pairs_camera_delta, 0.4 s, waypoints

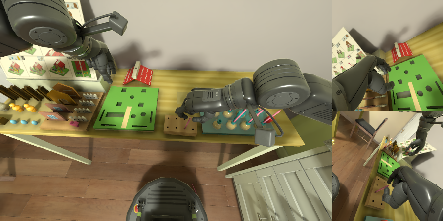R 74 28 382, -15 47 87, -96 -28 -2, 5, tips 18 32 106, 18 61 108, 6 43 74, -10 40 66, -22 39 59. L -185 -116 393, 1 57 82, 19 80 -56, 32, tips 15 -23 124, 24 -70 125, 7 -70 125, -10 -40 66, -21 -39 59. Base. Camera 1238, 0 -57 -82

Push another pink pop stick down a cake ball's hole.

R: position x=-1 y=+4 z=+6 rotation rx=+0.1 ry=+0.0 rz=+0.0 grip=-5 thumb thumb_x=+0 thumb_y=+5 thumb_z=+0 index index_x=+1 index_y=-9 index_z=+0 middle middle_x=+0 middle_y=+1 middle_z=+0 ring ring_x=+0 ring_y=+1 ring_z=+0 little little_x=+0 little_y=+0 little_z=+0 | L: position x=+0 y=+0 z=+0 grip=+1 thumb thumb_x=+0 thumb_y=+0 thumb_z=+0 index index_x=+0 index_y=+0 index_z=+0 middle middle_x=+0 middle_y=+0 middle_z=+0 ring ring_x=+0 ring_y=-1 ring_z=-1 little little_x=+0 little_y=+0 little_z=+0 | base forward=+0 left=+0 turn_left=+0.0
